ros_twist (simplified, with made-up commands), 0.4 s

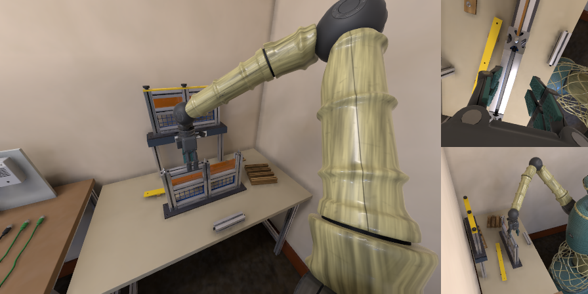R 666 -210 279, 1 0 -100, -99 12 -1, 57. Base. Head -31 30. Camera 128 -46 679, 74 -45 -50, -51 -86 0

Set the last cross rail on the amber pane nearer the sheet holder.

twist: {linear: {x: -0.203, y: -0.040, z: -0.027}, angular: {x: -0.01, y: 0.01, z: 0.00}}
gripper: {position: 0.057}
cmd_vel: {linear: {x: 0.000, y: 0.000}, angular: {z: 0.000}}
head: {pan: 0.00, tilt: 0.00}
